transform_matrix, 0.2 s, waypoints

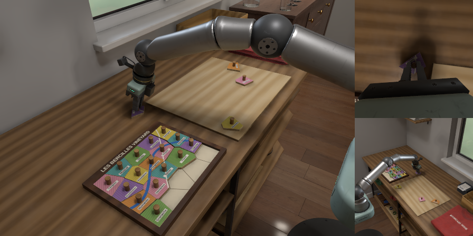R 791 196 29, 30 7 -95, 22 -98 0, 14. Camera 175 722 555, 51 -62 -60, -79 -61 -4
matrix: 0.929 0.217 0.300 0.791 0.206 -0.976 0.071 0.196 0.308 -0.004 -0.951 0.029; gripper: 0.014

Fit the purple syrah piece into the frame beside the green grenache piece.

matrix: 0.927 0.226 0.299 0.791 0.214 -0.974 0.073 0.196 0.308 -0.004 -0.951 0.037; gripper: 0.000
